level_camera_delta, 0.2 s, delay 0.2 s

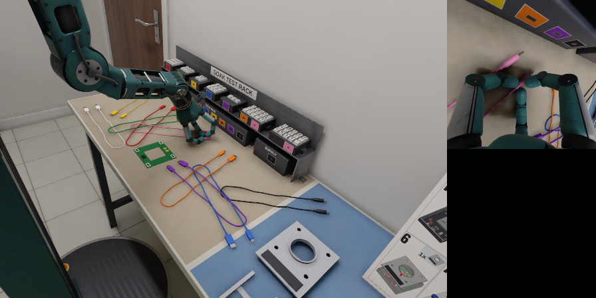R -12 549 782, 54 84 -4, 36 -27 -89, 14, tips 0 -15 137, 13 8 136, -13 8 136. Base. Camera 554, 6 60 80, 100 -9 0

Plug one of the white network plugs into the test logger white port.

R500503500500500500486t500508499i493496500m505497500 B500500500
